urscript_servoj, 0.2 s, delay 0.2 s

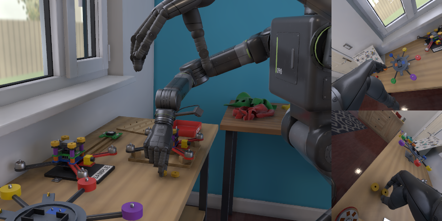R joints 66 30 -88 97 66 -45 -2, 434 7 776, 0 0 -100, 34 94 0, 8, tips 15 31 124, 15 64 125, 7 45 63, -10 43 56, -22 42 51. L joints 96 75 -59 108 81 -90 30, 449 386 1136, 0 0 -100, -100 0 0, 96, tips 15 12 123, 21 -106 124, 4 -106 125, -13 -107 122, -28 -104 102. Torso joints 277. Camera 509 978 1194, -8 -97 -23, -100 8 2
servoj([1.1522, 0.5189, -1.5333, 1.6971, 1.1575, -0.7871, -0.0354]) # right
rq_move(233) # right
set_thumb([0.015, 0.031, 0.124]) # right
set_index([0.015, 0.064, 0.125]) # right
set_middle([0.007, 0.045, 0.063]) # right
set_ring([-0.010, 0.043, 0.056]) # right
set_little([-0.022, 0.042, 0.051]) # right
servoj([1.6741, 1.3089, -1.0376, 1.8778, 1.4179, -1.5730, 0.5292]) # left
rq_move(0) # left
set_thumb([0.015, 0.012, 0.123]) # left
set_index([0.021, -0.106, 0.124]) # left
set_middle([0.004, -0.106, 0.125]) # left
set_ring([-0.013, -0.107, 0.122]) # left
set_little([-0.028, -0.104, 0.102]) # left
set_torso([0.277])

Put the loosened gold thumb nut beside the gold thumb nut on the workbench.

servoj([1.1552, 0.5183, -1.5322, 1.6962, 1.1661, -0.7914, -0.0416]) # right
rq_move(226) # right
set_thumb([0.015, 0.030, 0.124]) # right
set_index([0.015, 0.065, 0.125]) # right
set_middle([0.007, 0.044, 0.063]) # right
set_little([-0.021, 0.041, 0.051]) # right
